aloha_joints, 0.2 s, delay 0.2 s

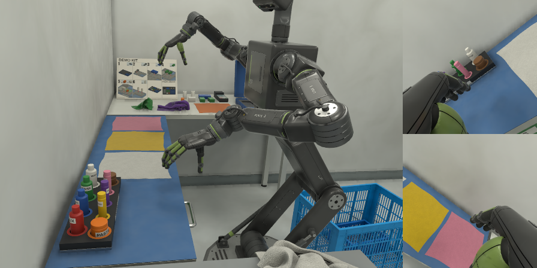R joints 44 88 -12 123 86 -87 33, 383 -379 1140, 0 0 -100, 100 0 0, 96, tips 15 -12 123, 21 106 124, 4 106 125, -13 107 122, -28 104 102. L joints 21 75 -50 137 8 -60 76, 405 270 896, 27 0 -96, -96 0 -27, 96, tips 15 12 123, 21 -101 126, 4 -105 126, -12 -98 124, -28 -99 105. Torso joints 433. Base. Camera 526 1208 1321, -17 -93 -32, -98 17 5
[0.369, 1.316, -0.881, 2.399, 0.142, -1.051, 1.333, 1.00, 0.015, 0.012, 0.123, 0.021, -0.101, 0.126, 0.004, -0.105, 0.126, -0.012, -0.098, 0.124, -0.028, -0.099, 0.105, 0.764, 1.542, -0.202, 2.141, 1.503, -1.516, 0.577, 1.00, 0.015, -0.012, 0.123, 0.021, 0.106, 0.124, 0.004, 0.106, 0.125, -0.013, 0.107, 0.122, -0.028, 0.104, 0.102, 0.433, 0.000, 0.000, 0.000]

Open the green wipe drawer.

[0.300, 1.322, -0.899, 2.420, 0.014, -1.050, 1.403, 0.76, 0.015, -0.004, 0.125, 0.021, -0.091, 0.125, 0.004, -0.094, 0.125, -0.012, -0.093, 0.122, -0.028, -0.095, 0.107, 0.764, 1.543, -0.202, 2.141, 1.503, -1.515, 0.577, 1.00, 0.015, -0.012, 0.123, 0.021, 0.106, 0.124, 0.004, 0.106, 0.125, -0.013, 0.107, 0.122, -0.028, 0.104, 0.102, 0.433, 0.000, 0.000, 0.000]
